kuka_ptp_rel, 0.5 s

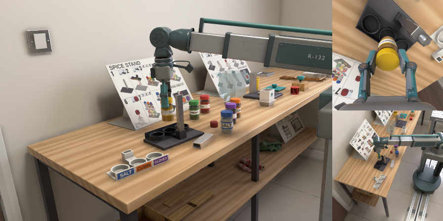R joints 63 100 108 93 0 -100 -5, 343 -583 139, 0 -1 -100, 85 52 0, 44. Torso joints 623. Base. Camera 1072 121 391, -69 -67 -27, -68 73 -7

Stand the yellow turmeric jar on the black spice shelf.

PTP_REL {A1 0.08, A2 -0.23, A3 -0.9, A4 -0.9, A5 0.05, A6 0.43, A7 0.13}
GRIP(34.1)
